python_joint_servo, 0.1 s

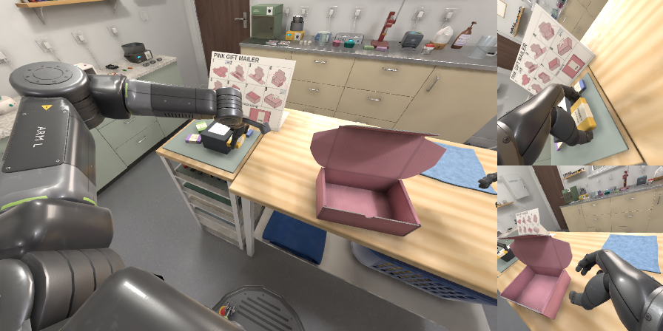R joints 67 71 -57 72 134 -65 -4, 520 -380 1012, -13 78 -61, 99 17 0, 42, tips 15 18 124, 24 75 126, 6 75 125, -10 40 66, -21 39 60. L joints 115 51 -117 109 58 -70 63, 532 283 955, 0 27 -96, -100 -3 -1, 66, tips 15 -9 125, 23 -91 126, 7 -90 125, -10 -41 57, -22 -41 51. Torso joints 267. Base. Head 24 44. Camera 97 33 1356, 61 29 -73, 41 -91 -3
right.servo_j([1.167, 1.236, -0.989, 1.250, 2.342, -1.140, -0.070])
right.gripper.move(0.042)
right.move_thumb(0.015, 0.018, 0.124)
right.move_index(0.024, 0.075, 0.126)
right.move_middle(0.006, 0.075, 0.125)
right.move_ring(-0.010, 0.040, 0.066)
right.move_little(-0.021, 0.039, 0.060)
left.servo_j([2.002, 0.891, -2.041, 1.901, 1.009, -1.222, 1.095])
left.gripper.move(0.066)
left.move_thumb(0.015, -0.009, 0.125)
left.move_index(0.023, -0.091, 0.126)
left.move_middle(0.007, -0.090, 0.125)
left.move_ring(-0.010, -0.041, 0.057)
left.move_little(-0.022, -0.041, 0.051)
torso.move(0.267)
base.move(0.000, 0.000, 0.000)
head.move(0.420, 0.769)

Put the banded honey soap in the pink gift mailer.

right.servo_j([1.168, 1.234, -0.989, 1.247, 2.341, -1.141, -0.070])
right.gripper.move(0.043)
right.move_index(0.024, 0.076, 0.126)
right.move_middle(0.006, 0.076, 0.125)
right.move_ring(-0.010, 0.040, 0.067)
right.move_little(-0.021, 0.040, 0.059)
left.servo_j([2.041, 0.799, -1.999, 1.975, 1.068, -1.338, 1.197])
left.gripper.move(0.051)
left.move_thumb(0.017, -0.036, 0.121)
left.move_index(0.022, -0.077, 0.126)
left.move_middle(0.006, -0.075, 0.123)
left.move_ring(-0.011, -0.043, 0.056)
left.move_little(-0.022, -0.042, 0.051)
